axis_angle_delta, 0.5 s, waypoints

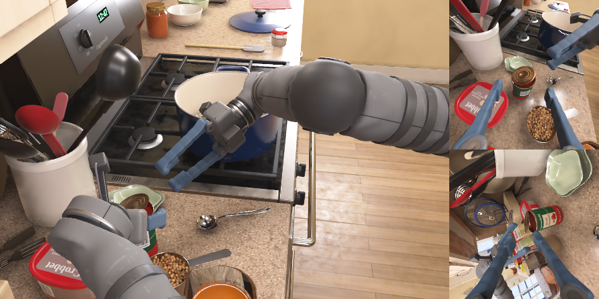R 622 -287 173, 68 60 -41, -30 -28 -91, 42. L 681 -183 151, 9 -77 -63, -99 -10 -2, 98. Camera 464 397 708, 7 -82 -57, -100 -8 0

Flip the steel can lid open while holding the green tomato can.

right position: 0.4 0.4 -0.3; rotation: 0.80 -0.45 -0.39 1.6
left position: 0.1 -0.7 -0.8; rotation: -0.29 0.29 0.91 3.1
